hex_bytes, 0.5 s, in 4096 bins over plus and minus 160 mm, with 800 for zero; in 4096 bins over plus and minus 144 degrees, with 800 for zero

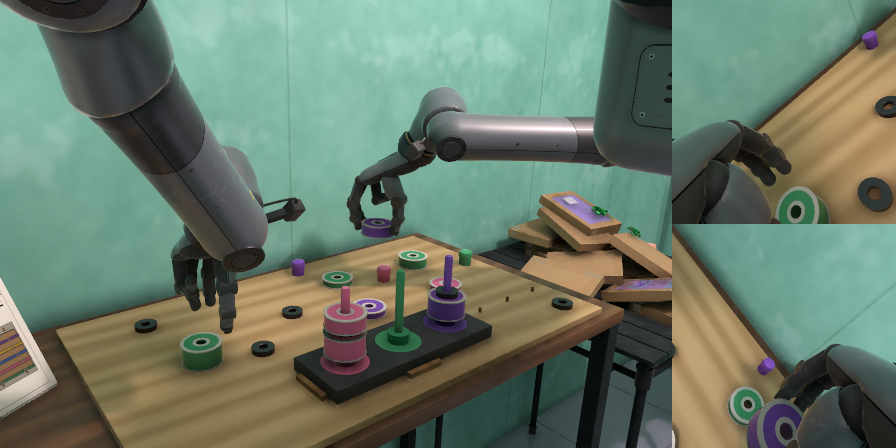R 72 311 971, 0 100 2, -83 -1 55, 49, tips 16 13 124, 26 78 125, 6 80 124, -13 42 57. L -164 351 716, 1 100 0, 54 0 -84, 67, tips 17 -5 123, 27 -88 125, 6 -88 125, -13 -40 66. Camera 447, 0 31 95, 100 0 0

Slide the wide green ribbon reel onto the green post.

B0B2EE59E7FA7FF732A4F8008008008008008008008008008008008007387528788057FE7E14DB800800800800800800800800800800800800
